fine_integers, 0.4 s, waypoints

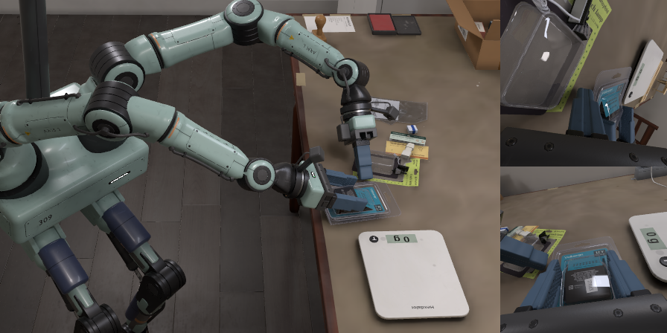R 520 307 43, 55 76 -34, 81 -59 0, 63. L 484 395 22, 58 -41 -70, 57 -42 71, 0. Camera 1145 -688 1034, -53 57 -63, 72 69 2
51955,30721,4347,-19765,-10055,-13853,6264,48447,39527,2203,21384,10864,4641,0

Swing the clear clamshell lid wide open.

51917,30782,4346,-19766,-10054,-13856,5463,48819,39269,2091,21373,10899,4640,173
